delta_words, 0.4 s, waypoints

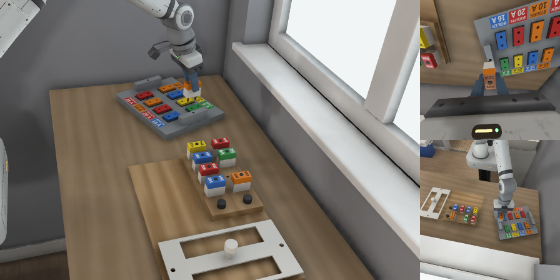R -5 627 1177, 23 96 13, -51 1 86, 23. Camera 776, 4 57 82, 100 -7 0

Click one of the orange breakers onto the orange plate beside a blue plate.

R left 61 down 20 away 133 ccw 6 close 23
